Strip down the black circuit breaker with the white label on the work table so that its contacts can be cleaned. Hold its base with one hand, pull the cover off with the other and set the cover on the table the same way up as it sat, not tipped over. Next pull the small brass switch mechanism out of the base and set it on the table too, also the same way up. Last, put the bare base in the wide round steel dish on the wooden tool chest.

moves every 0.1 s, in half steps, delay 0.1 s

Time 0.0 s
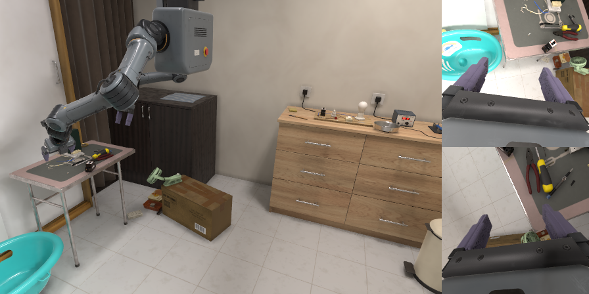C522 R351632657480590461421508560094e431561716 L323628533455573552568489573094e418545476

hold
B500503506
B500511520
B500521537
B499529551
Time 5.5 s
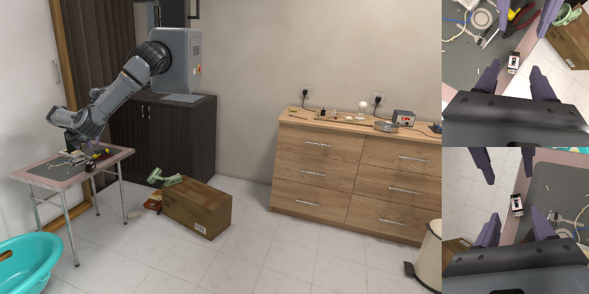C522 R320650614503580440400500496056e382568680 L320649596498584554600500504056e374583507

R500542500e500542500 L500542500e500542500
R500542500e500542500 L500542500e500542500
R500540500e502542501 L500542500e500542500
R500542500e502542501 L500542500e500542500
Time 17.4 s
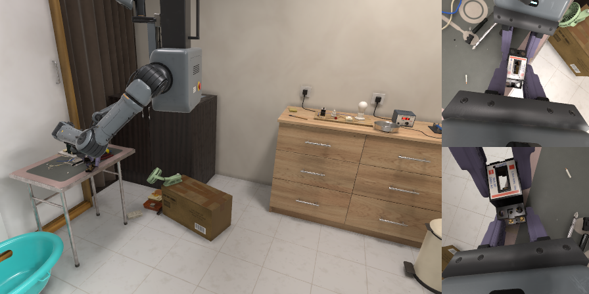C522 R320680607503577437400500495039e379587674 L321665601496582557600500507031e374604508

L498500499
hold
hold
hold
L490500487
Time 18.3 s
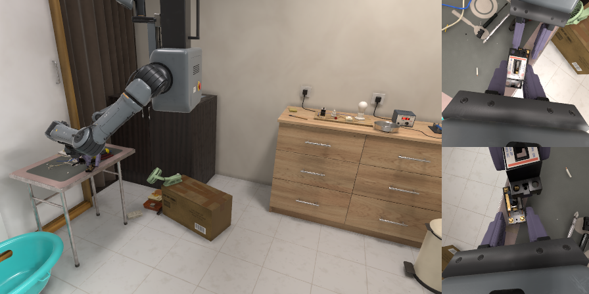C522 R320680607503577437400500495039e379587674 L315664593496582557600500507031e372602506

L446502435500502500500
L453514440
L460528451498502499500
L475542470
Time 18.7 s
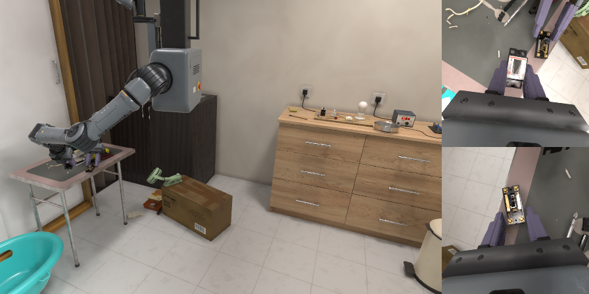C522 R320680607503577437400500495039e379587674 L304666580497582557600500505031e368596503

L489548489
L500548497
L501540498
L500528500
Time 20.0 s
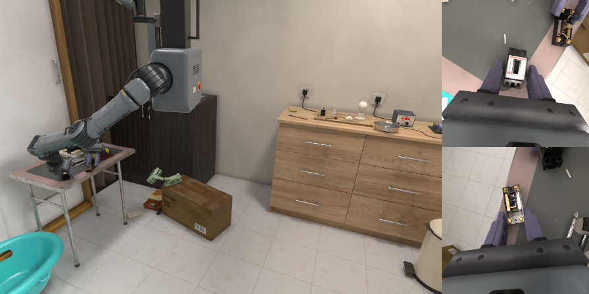C522 R320680607503577437400500495032e378587674 L301680577497583556600500505045e366596510

L498496499
R499502502 L500480500
R497502500 L502458501
L508442509
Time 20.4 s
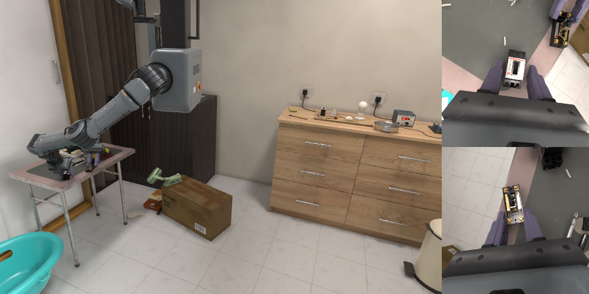C522 R320680607503577436400500495031e378587674 L302677577497582557600500505045e366595509

L520436523
L540456546
L557482564
L563498572
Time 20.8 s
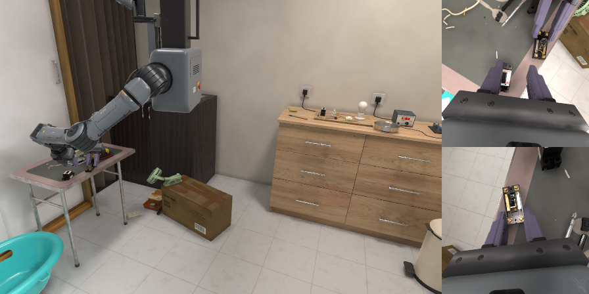C522 R319680607503577437400500495031e378587673 L307666584497583556600500505045e368596503

L560502569
L547514560
L533530546
L518540529
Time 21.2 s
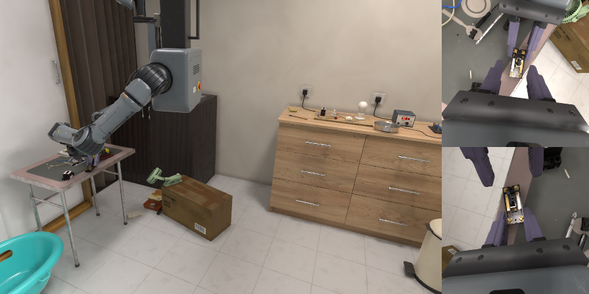C522 R320680607503577436400500495031e378587673 L319668598497583556600500505045e372601506

L507540518
R502504501503500500500 L501534508
L501522506
L502512501
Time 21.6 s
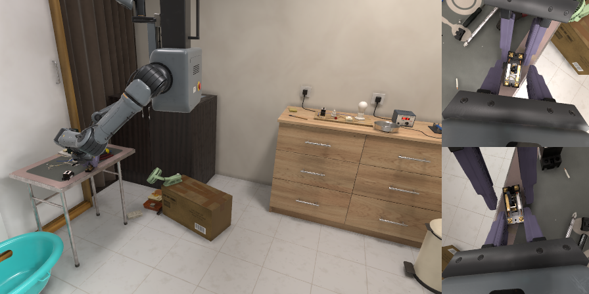C522 R320680607503577437400500495031e378587673 L320676602498583556600500505045e373604511

L500504500
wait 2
L500500500500500500460
L500500500500500500460
L500500500500500500460
hold
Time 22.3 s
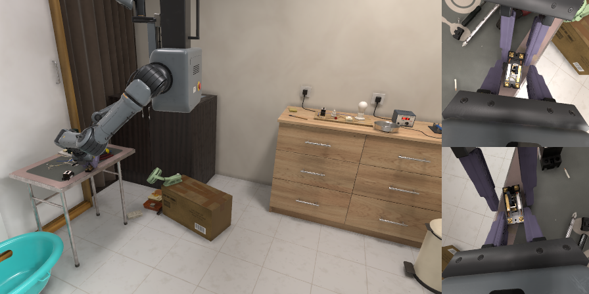C522 R320680607503577437400500495031e378587673 L320677602497582556600500505045e373604512

hold
L503500500500500500469
hold
hold
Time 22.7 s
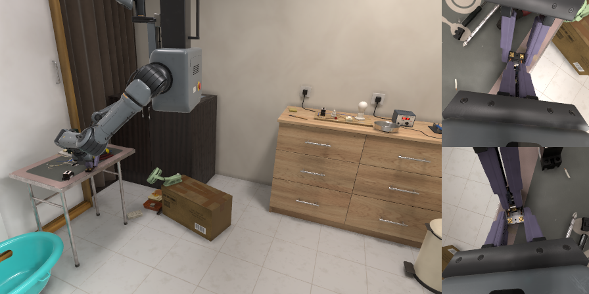C522 R320680607503577437400500495031e378587673 L320677602497582556600500505008e373604511

L501498498
L500488500
L500476500
L494464498
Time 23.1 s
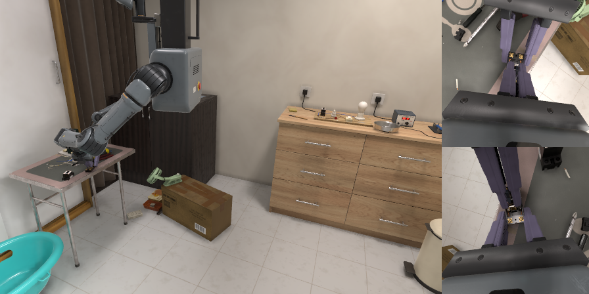C522 R320680607503577437400500495031e378587673 L320675602497583556600500505008e373604511

L481458495
L457472490
L438494485
L437512484
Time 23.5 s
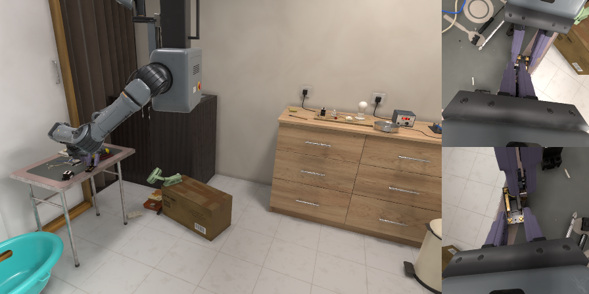C522 R320680607503577437400500495031e378587673 L314668600497582556600500505008e370600511

L447522487
L471532492
L490536497
L500532497
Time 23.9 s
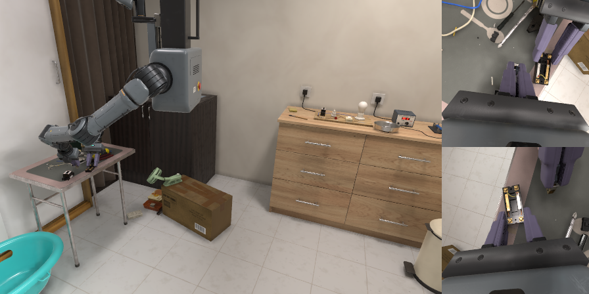C522 R320680607503577437400500495031e378587673 L304674598498582557600500504008e364595518

L500522500
L500512500
L500504500
hold
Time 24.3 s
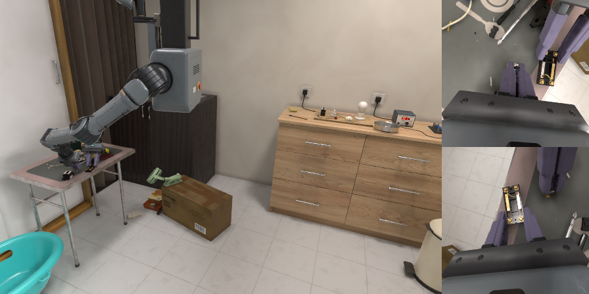C522 R320680607503577437400500495031e378587673 L304678598497582557600500505008e364595521

hold
L501502498500500500526
hold
hold
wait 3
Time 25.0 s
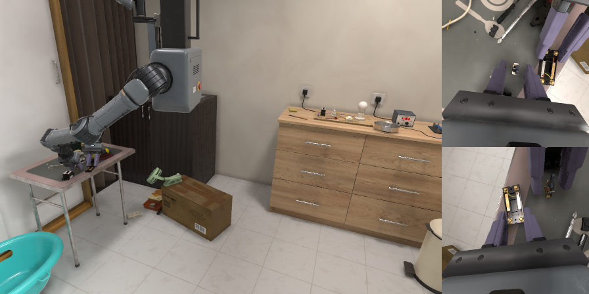C522 R320680607503577437400500495031e378587673 L304678597498582557600500505034e364596520

R502492501 L502492501
R502476501 L502482501
R499450502 L500470500
R499426502498502499500 L499456502
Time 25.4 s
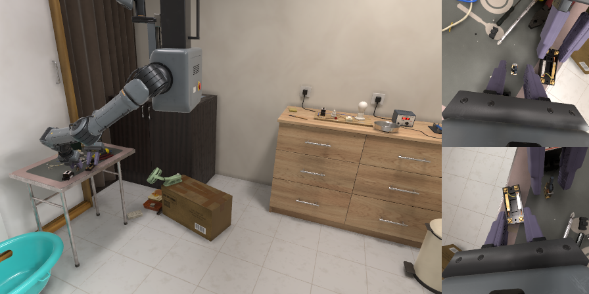C522 R320675607503578437400500496031e379584677 L304674597497583556600500505034e364595518

R501420508498514499500 L500442500
R505428519500532500500 L501434496500498500500e499496472
R512448527500544500500e559500587 L509432485500494500500e508502461
R514464531497548500500 L522438469500490500500
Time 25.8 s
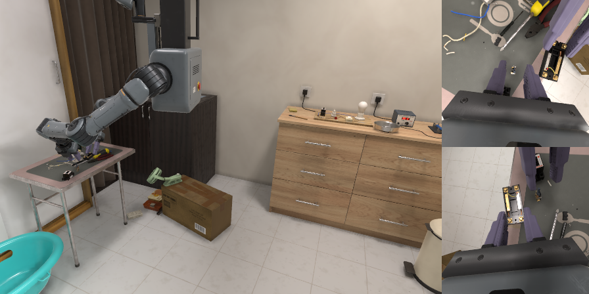C522 R320661610492578438401500512031e383582689 L304662597496582556600500506034e364594514

R512476530497550500500 L528450451500484500500
R508484529499550502500 L532466436501480498500
R508488532500550500500 L537478430501478498500
R510492533500550500500 L538482431498476499500
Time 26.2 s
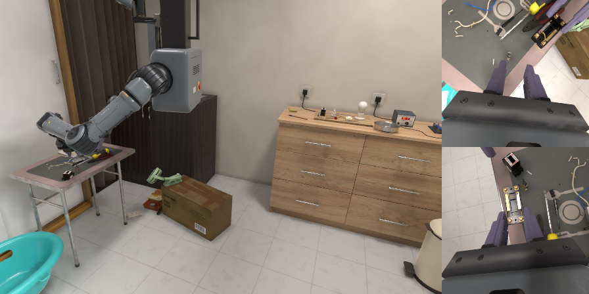C522 R323656617469578445412500548031e396584703 L311652585489582556598500519034e370596498

R511492534500548500500 L540482432498476499500
R511492534500548500500 L538484431500478500500
R511494534500550500500 L536484431500478500500
R511494534500550500500 L534484433501478498500
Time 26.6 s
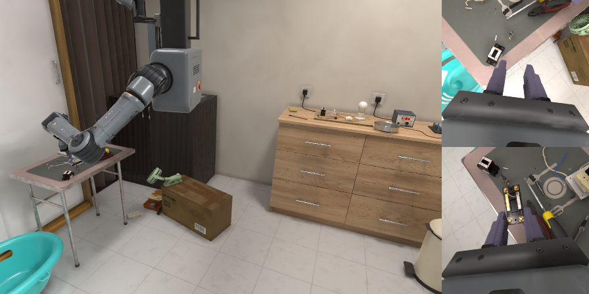C522 R325654625451578460437500577031e406585709 L320648570479583552593501536034e382597481

R511492534500548500500 L533486437501480498500e551488444
R511494534500544500500 L529486446500482500500
R511494529500536500500 L523488457500484500500
R507496521502528501500 L517492468500488500500
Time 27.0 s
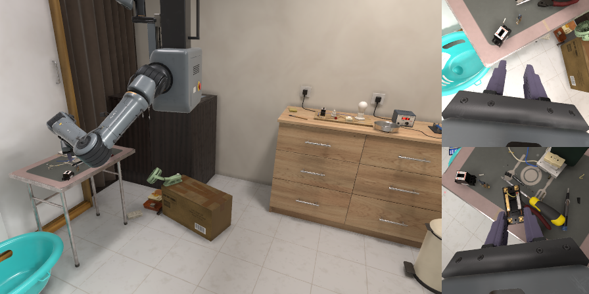C522 R328652633441578479467501595031e411587712 L327645557472583548586500550034e393594469

R502496514502518501500 L510496480500494500500
L503498490
R500500503500502500500
hold
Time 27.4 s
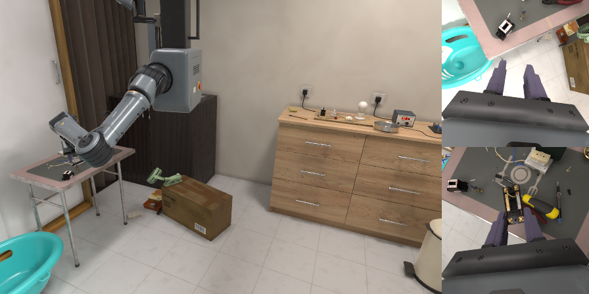C522 R328652635438578486478500598031e413588712 L329644553470583547584500554034e397591464

hold
R501498498 L500498500
R498490499e500490500 L500490500e499492502
R497478500e500478500 L500480500e499480502
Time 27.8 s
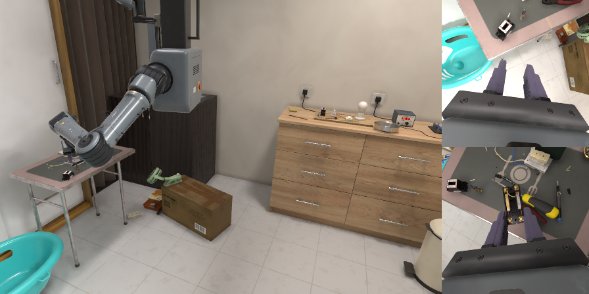C522 R329651635439578486478500598031e413588712 L329644553470583547584500554034e397591464

R499468502e500466500 L499470502e500468500
R500460500e502460501 L500460500e499462502
R500450500e499456502 L500450500e497456500
R501450498e499456502 L500450500e496456499
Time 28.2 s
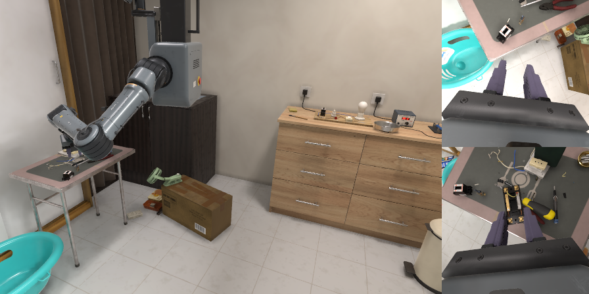C522 R328643635438578486478500598031e413581712 L329636553470583547584500554034e397585464

R500456500e500458500 L500456500e498458499
R500460500e500460500 L500460500e500460500
R500460500e500460500 L500460500e500460500
R500458500e502460501 L500458500e499460502
